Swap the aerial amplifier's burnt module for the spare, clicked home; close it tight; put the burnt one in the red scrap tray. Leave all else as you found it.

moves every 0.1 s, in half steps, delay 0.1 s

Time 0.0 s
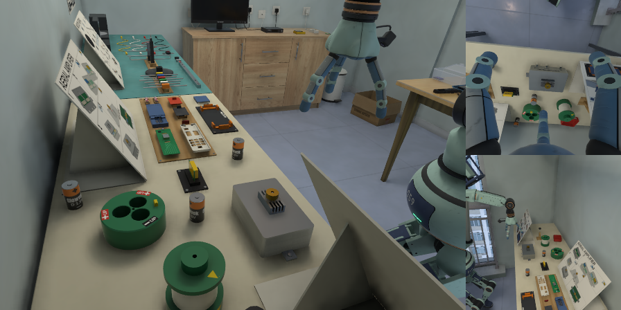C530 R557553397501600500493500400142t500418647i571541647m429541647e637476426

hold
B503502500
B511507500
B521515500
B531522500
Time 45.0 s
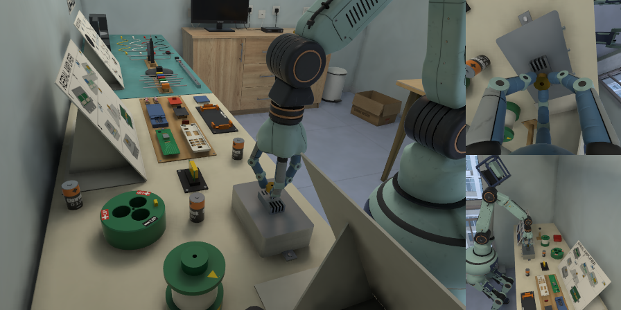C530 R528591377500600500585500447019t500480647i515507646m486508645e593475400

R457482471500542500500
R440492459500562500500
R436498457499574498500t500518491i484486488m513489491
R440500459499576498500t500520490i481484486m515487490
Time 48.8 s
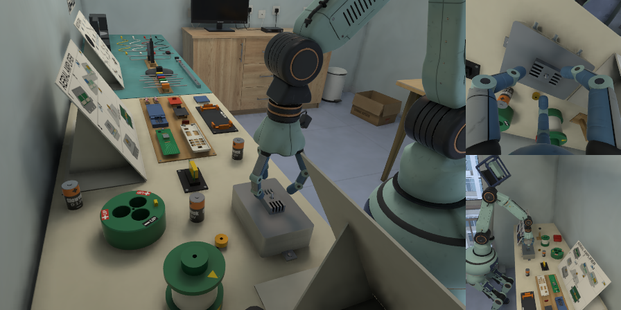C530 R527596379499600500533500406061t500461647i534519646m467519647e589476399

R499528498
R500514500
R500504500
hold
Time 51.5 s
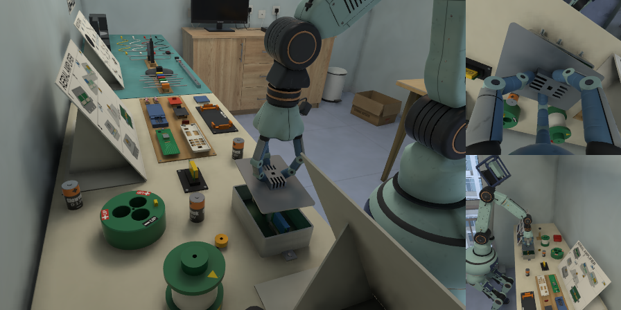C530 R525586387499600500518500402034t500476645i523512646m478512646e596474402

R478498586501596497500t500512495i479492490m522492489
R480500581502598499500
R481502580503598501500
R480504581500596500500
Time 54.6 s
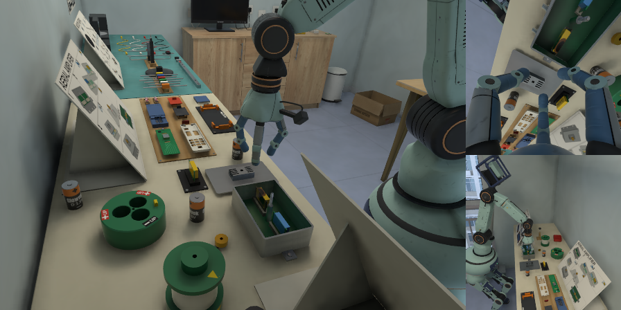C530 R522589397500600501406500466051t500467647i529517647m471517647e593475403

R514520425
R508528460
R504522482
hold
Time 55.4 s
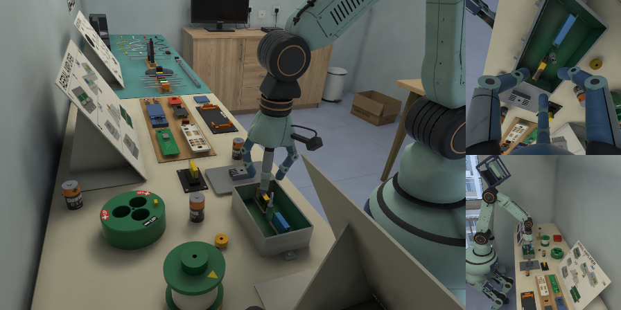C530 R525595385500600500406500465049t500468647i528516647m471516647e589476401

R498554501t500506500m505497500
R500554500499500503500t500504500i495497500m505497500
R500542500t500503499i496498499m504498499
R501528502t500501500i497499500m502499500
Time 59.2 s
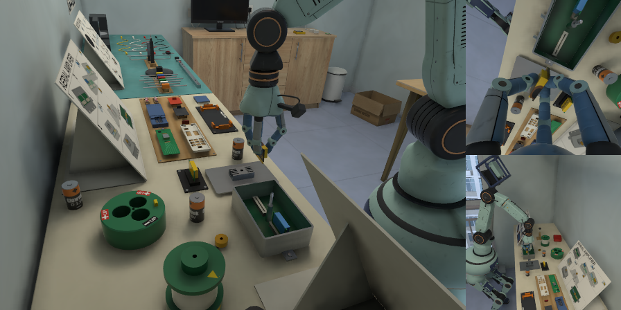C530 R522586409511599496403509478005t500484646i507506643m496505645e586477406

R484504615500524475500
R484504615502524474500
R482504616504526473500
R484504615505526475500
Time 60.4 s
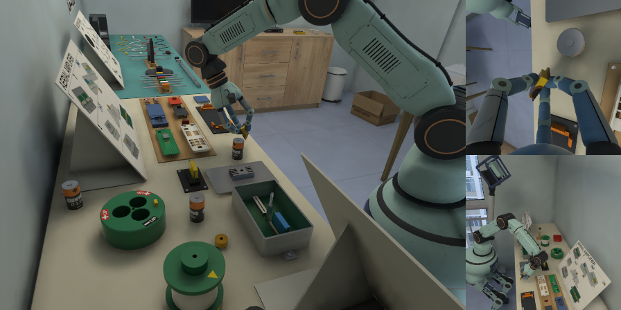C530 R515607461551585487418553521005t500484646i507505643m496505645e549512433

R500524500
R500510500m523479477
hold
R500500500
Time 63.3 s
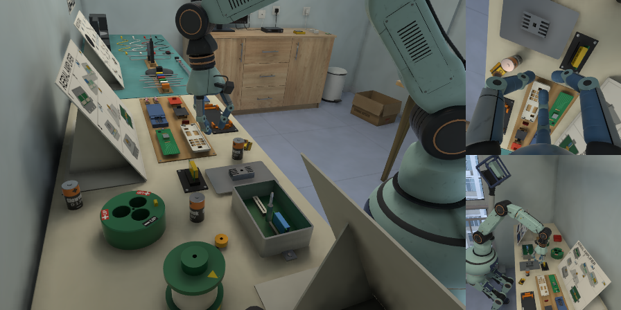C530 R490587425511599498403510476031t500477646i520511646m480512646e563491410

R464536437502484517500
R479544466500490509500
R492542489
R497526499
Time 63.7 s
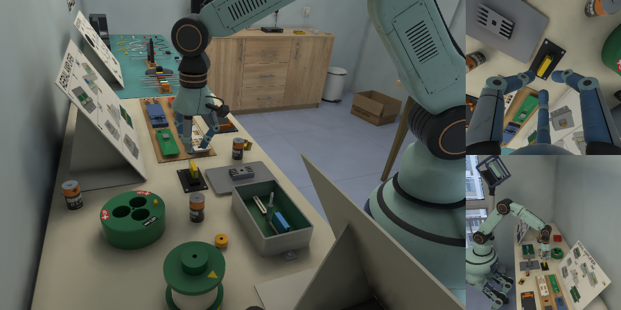C530 R483595414500600500406500465031t500477646i520511646m480512646e560493407

hold
R501502502
hold
hold
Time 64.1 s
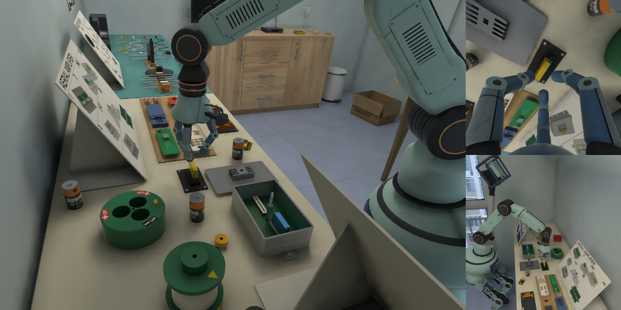C530 R483597414500600500406500465031t500477646i520511646m480512646e560494407

hold
R499516498502502499500
R496534497
R496542497
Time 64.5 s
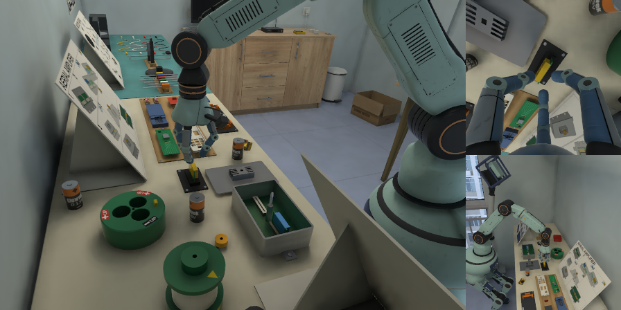C530 R483601414501600500406501466031t500477646i520511646m480512646e558495407

R499540498
R500532500
R500522500
R500512500
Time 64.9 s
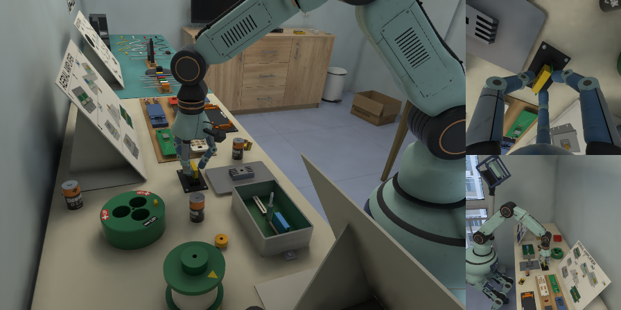C530 R483608414501600500406501466031t500477646i520511646m480512646e555498407

hold
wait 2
Rt500505500i496498500m504498500
hold
Ri496498500m504498500
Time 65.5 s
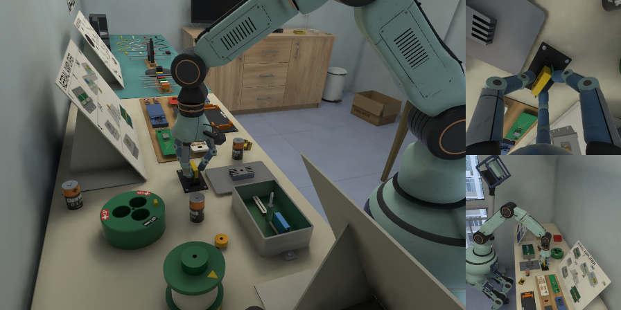C530 R483608414501600500406501466027t500479646i519511646m481511646e555498407

Rt500505500i496498500m504497500
Ri496498500m504497500
Rt500505500i496498500
Rt500499500i500499500m504497500
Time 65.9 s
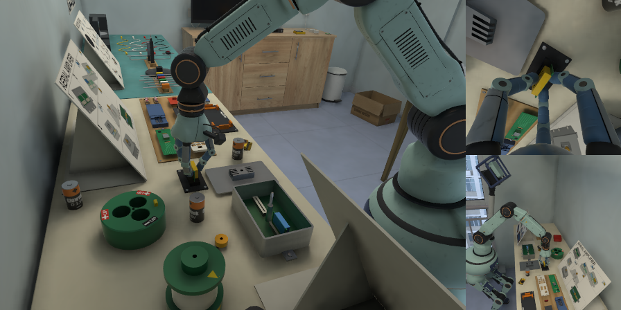C530 R483608414501600500406501466018t500483647i515509647m485509647e555498407

Ri501500500m505497500
Rm505496499
Rm506496499
Rm506496499
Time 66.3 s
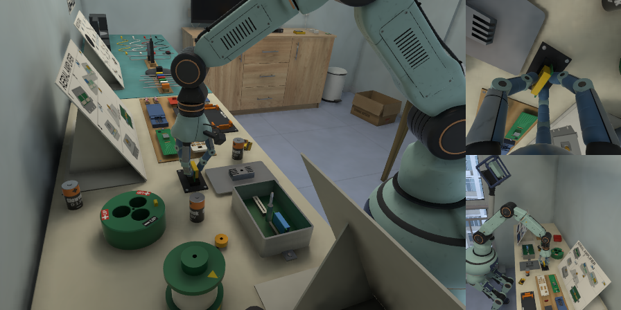C530 R482608414501600500406501466017t500481647i515509647m489507647e555498407

hold
Rm506496499
Rt500506498i493496497m507494496
Rt500516492i481489489m519487486
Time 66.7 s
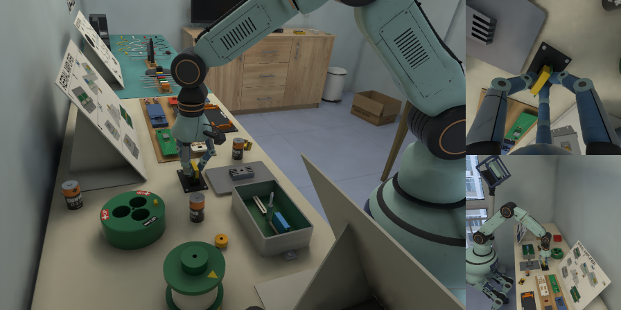C530 R482608414500600500406501466015t500481647i515509647m492506648e555498407

Rt500525486i472484479m528482475
R500494500t500527483i475485479m528481472
R500484500i476485480m527481474
R502468499t500526485m526480475
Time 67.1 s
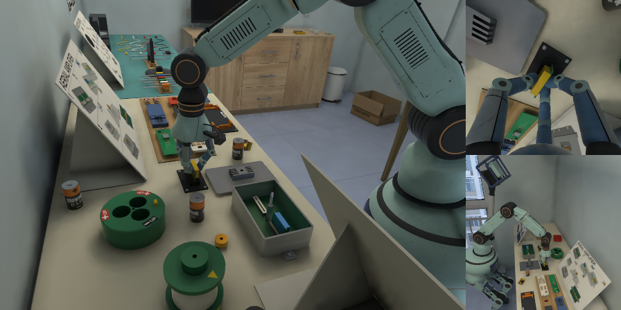C530 R482607414501600500406501466006t500484646i507506643m496506645e556497407

R502452499
R504432498
R510414493
R528418481
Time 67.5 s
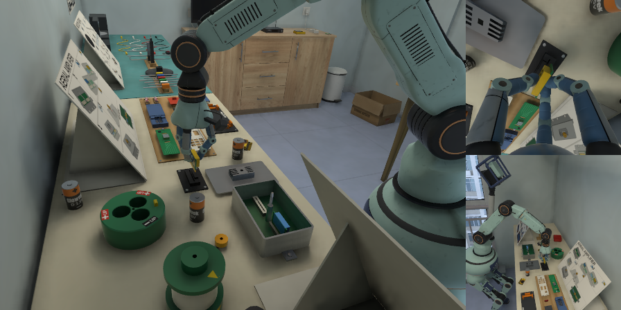C530 R483595413500600500406500466005t500484646i507506643m497506645e562492407

R555446466500500500500
R573472454
R585488446
R592498442
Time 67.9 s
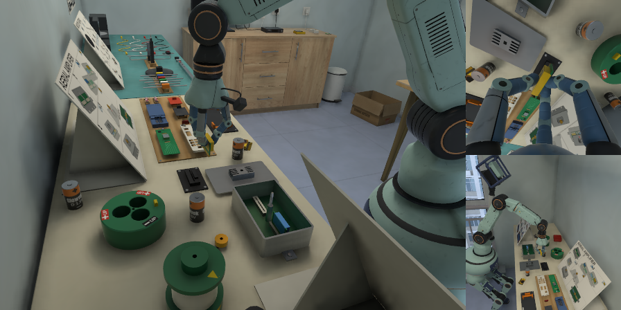C530 R496584405499600501406500466005t500484646i507506643m497506645e576482403

R592500442498500501500m525479475
R590502443
R586508445
R568524457
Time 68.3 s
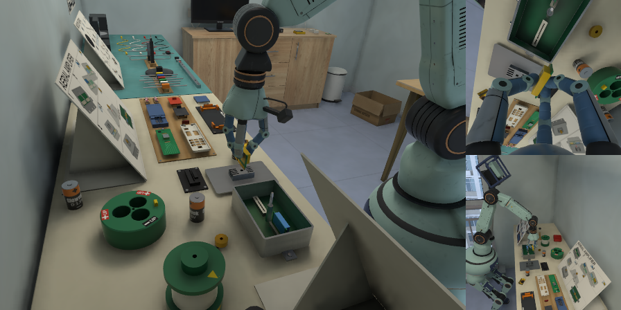C530 R516585392498600501406499466005t500484646i507506643m497506645e592475402

R541544474
R518560488m524478476
R505564497
R500554500
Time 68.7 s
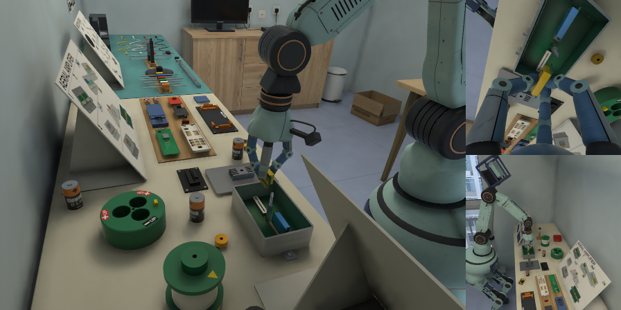C530 R524595387499600500406499466005t500484646i507506643m497506645e589477401

R500542500
R500524500
R500510500
hold
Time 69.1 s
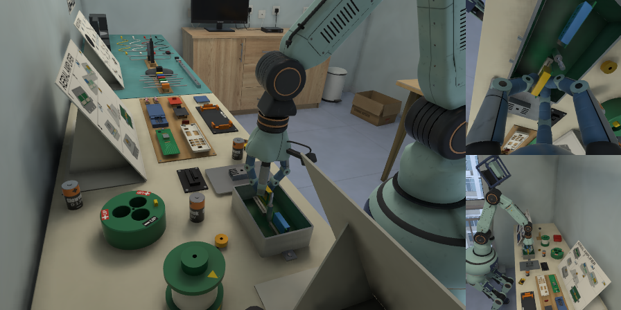C530 R524603387499600500406499466005t500484646i507506643m496506645e584478400

hold
hold
R498508501499502494500
R496514502498506488500m523477476
R496512502
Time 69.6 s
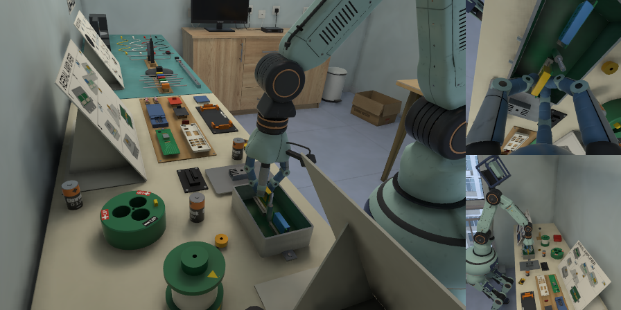C530 R524604387502600500406502467005t500484646i507506643m496506645e581480400

hold
R502498499500500500500
hold
hold
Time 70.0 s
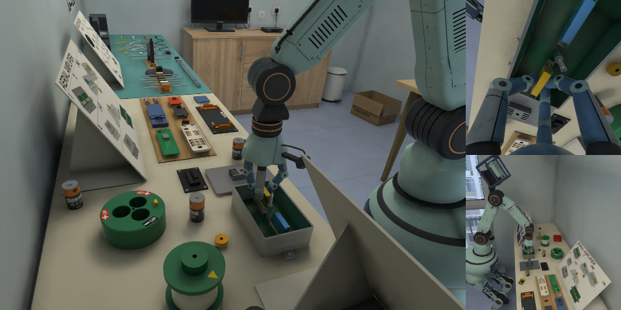C530 R524605388505600499405504469005t500484646i507506643m496506645e581480400

R498504501
R498508501500498500500
R498510501
R500508500
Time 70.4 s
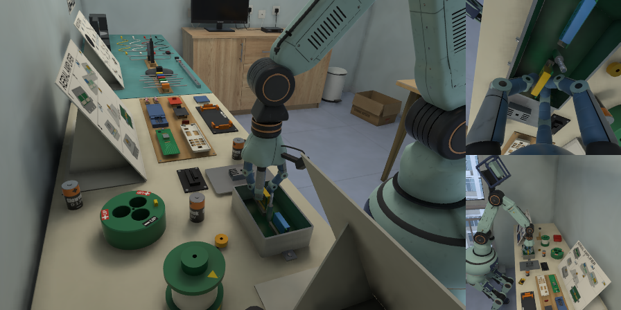C530 R524606388505600499405504468005t500484646i506506643m496506645e580480400

R500506500
hold
hold
R500508500t501526484m522476476
R500512500
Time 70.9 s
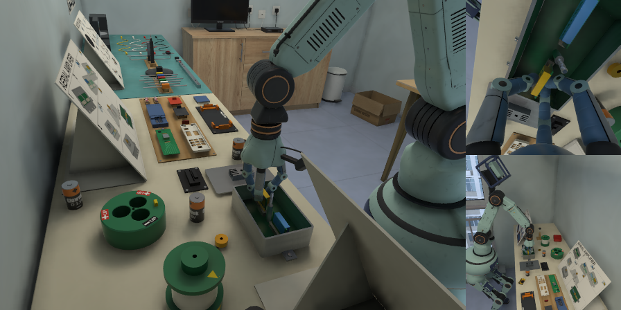C530 R524606388505600499405504468005t500484646i506506643m496506645e579480400

R500514500
R500516500
R500516500
R500518500
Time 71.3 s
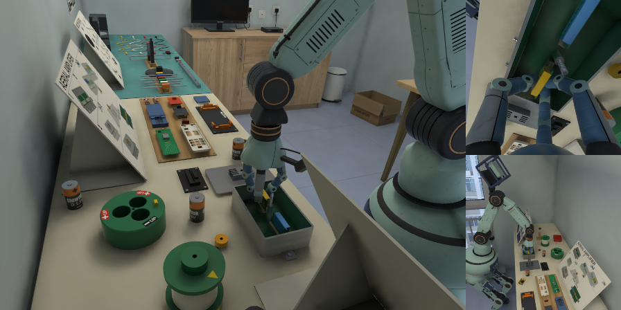C530 R524608388505600499405504468005t500484646i506506643m496506645e578481399

hold
Rt500525485i478485481m527481474
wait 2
R500506500
R500502500
R499500498
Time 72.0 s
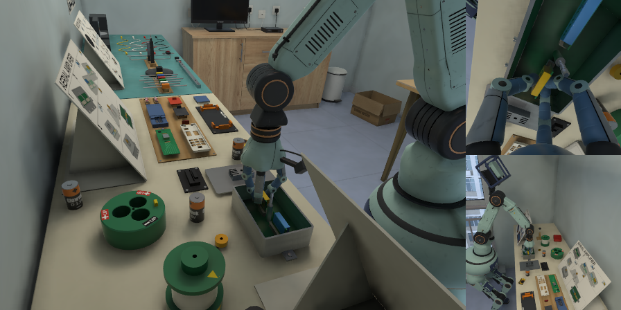C530 R524608388505600499405504468005t500484646i506506643m496506645e578481399

R499498498
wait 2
Rt500513494i488492492m515489489
Rt500500501i499500500m501500500
R499500498t500498500i502501500m498501500
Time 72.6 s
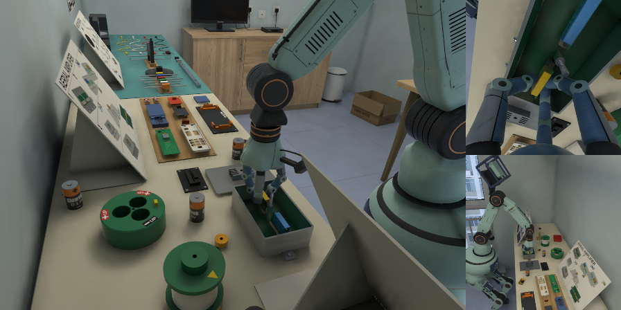C530 R524608388505600499405504468006t500484646i507506643m496506646e578481399

Rt500496500i503502500m497502500
R500502500t500490499i510505501m486507500
Rt500475499i522511502m474512500
Rt500480500i521511503
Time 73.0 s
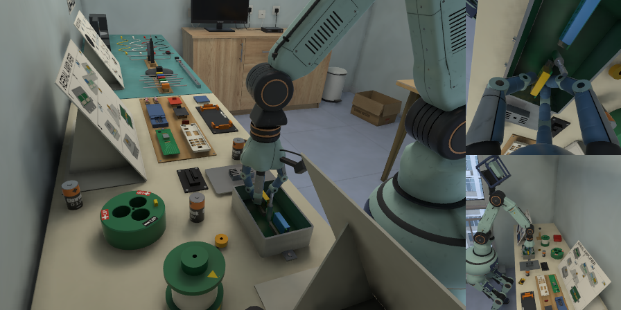C530 R523608387505600499405504468020t500476646i512509644m490510646e578481399

Rt500490500i516508502m474511501
Ri509504501m473511503
Rm471511503
Rm468512503
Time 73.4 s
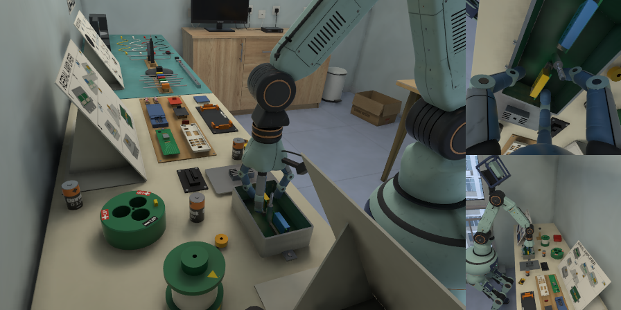C530 R524608386505600500406504467048t500461646i531519646m484514642e579481399

Rm465513503
Rm463514502
R492500511t500500501m461514502
R492490511m458515501
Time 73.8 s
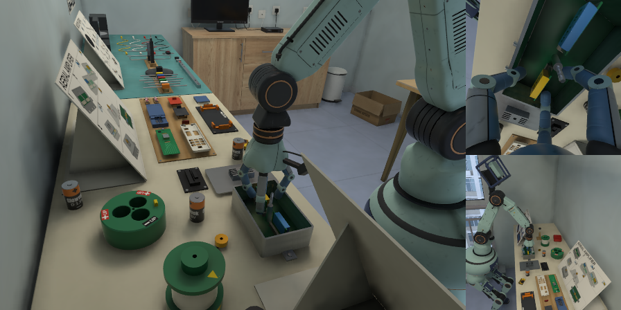C530 R525608386504600500406504467052t500462646i533519646m481516643e579481399

R492472511m456515501
R495452512m460512499
R496436509m465508499
R495432516m488501500
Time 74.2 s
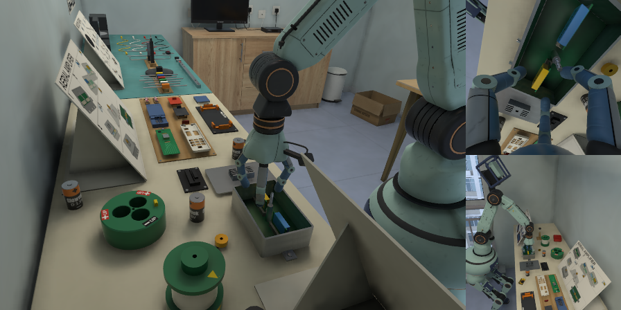C530 R524599387504600500406504467075t500462647i533519646m446528646e586478401

R494444528500500500500m520492502
R486466555m528490502
R477484585501500502500m523492500
R474496600502498504500
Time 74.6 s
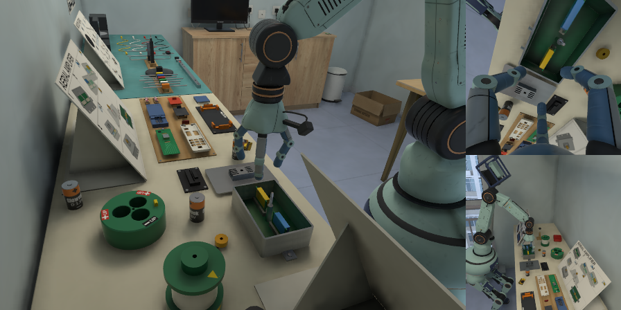C530 R521589397504600499406503467067t500462647i533519646m459522647e590476403

R476504599502498504500
R481520580502498504500m502499500
R486544555
R492556532504498503500
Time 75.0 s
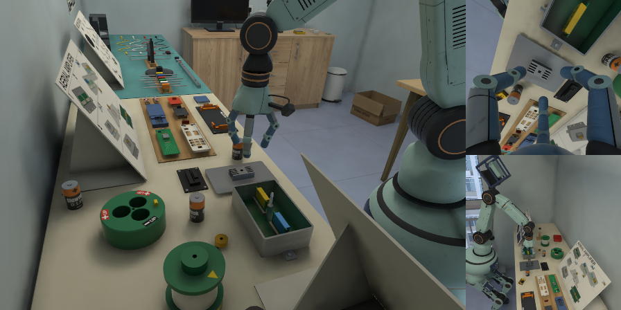C530 R516592416501600499406501466061t500462647i533519646m466520646e584478406

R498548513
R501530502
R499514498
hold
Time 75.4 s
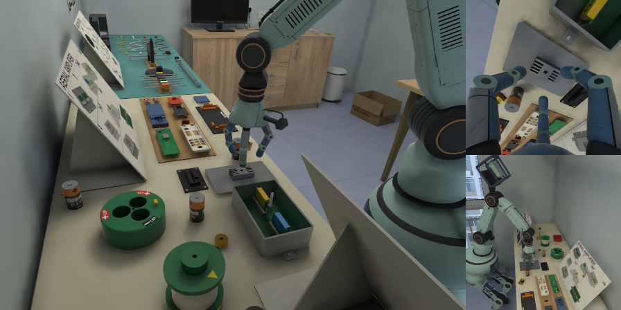C530 R516600418500600500406501465061t500462647i533519646m466519646e580480407

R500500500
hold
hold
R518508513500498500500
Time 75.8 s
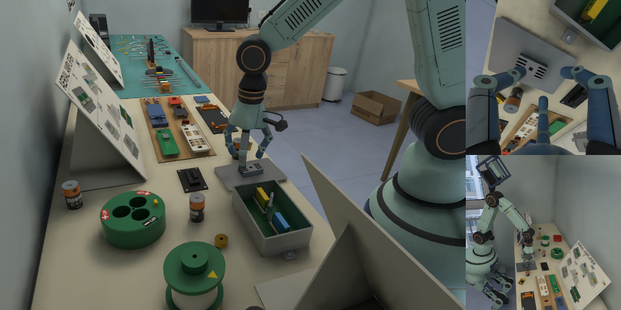C530 R516600418500600500406500465061t500462647i533519646m466519646e580480407

R535520522500494500500
R529536521498494501500
R518548513498496501500
R507544505
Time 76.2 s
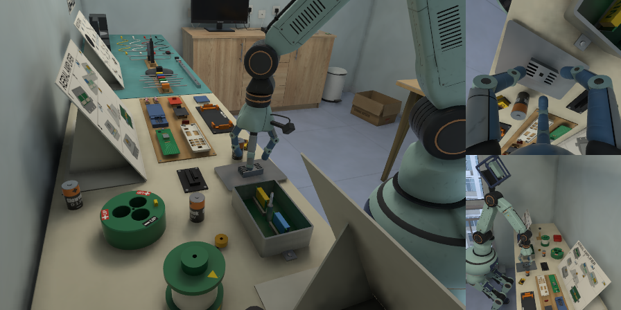C530 R521606422500600499407500462061t500462647i533519646m466519646e579481409

R503530501
R502516499
hold
hold
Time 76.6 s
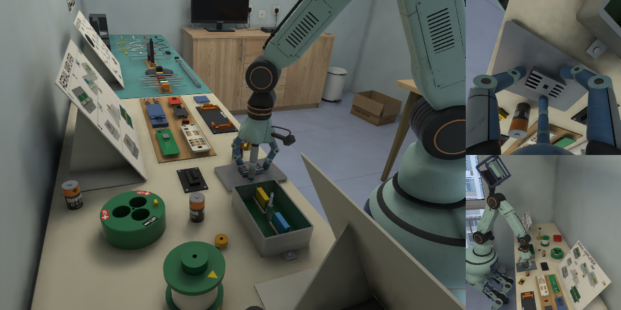C530 R522612422500600499408500461061t500462647i533519646m466519646e576482410

hold
R499500503t500506499i496498500m504498500
hold
R501498502t500506499i496498500
Rt500505500i496498500m504498500
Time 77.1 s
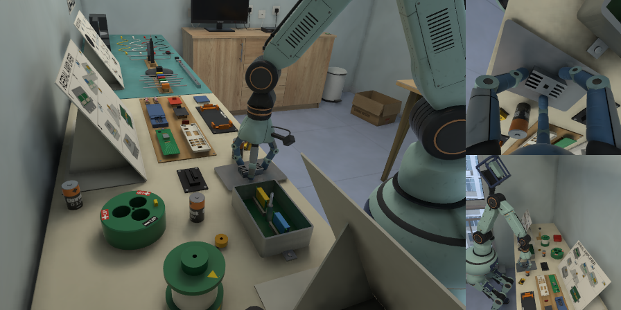C530 R522612423500600499408500461052t500467646i530517646m470518646e576482410

Ri496498500m504498500
Rt500501500i496498500m504498500
Rt500498500i496497500m504498500
Rt500498500i496497500m504498500
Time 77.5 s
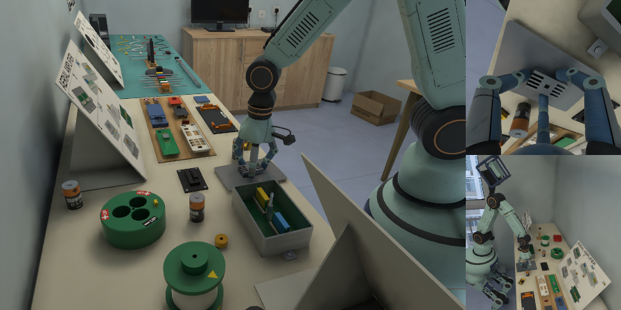C530 R522612423500600500408500461045t500469646i525515646m474515646e576482410

Ri496497500m503498500
Ri501500500m503498500
Ri501501500m504498500
Rt500504499i495497498m504498499
Rt500510497i487493495m511494495
R500498500t500515495i480489491m517490491
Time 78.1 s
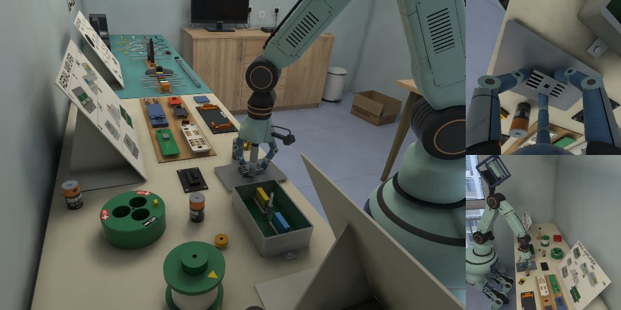C530 R522612423500600500408500461040t500470646i524513646m477513646e576482410

R500486500t500514495i480489491m518490491
R500468500i481491491
R502444499
R501424497500496500500m519492491
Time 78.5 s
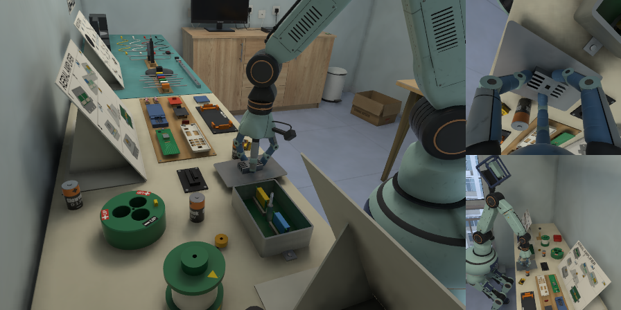C530 R522605423500600500408500461036t500472645i522511646m478511646e581480409

R501412493500482500500
R500414487502466499500i481492491
R503438471502452499500
R504464452500440500500
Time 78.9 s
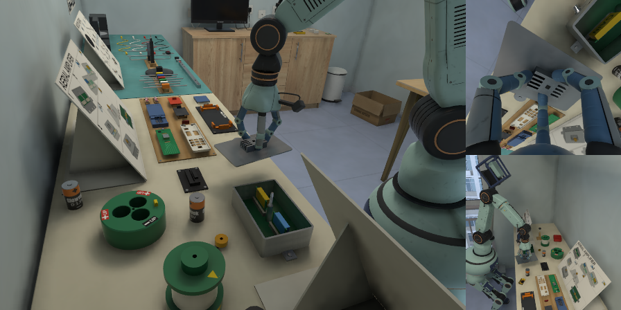C530 R522588419500600500419500441036t500473645i522511646m478512646e592475406

R506484435500424500500
R509494423500412500500i480493491m519493491
R510498420500408500500
R511500417500406500500
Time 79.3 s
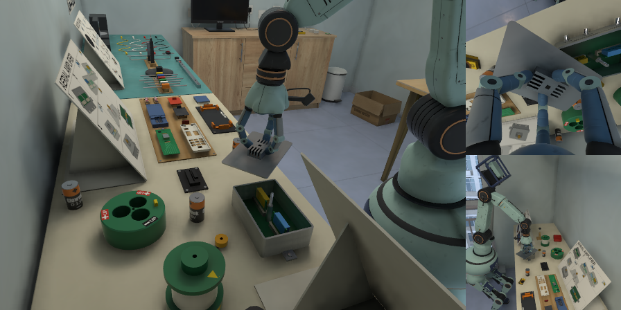C530 R524586403500600501471501404036t500473645i522512646m478512646e596474404

R510500413500410500500
R511500410498416501500
R510504416497442499500
R508510430497470499500
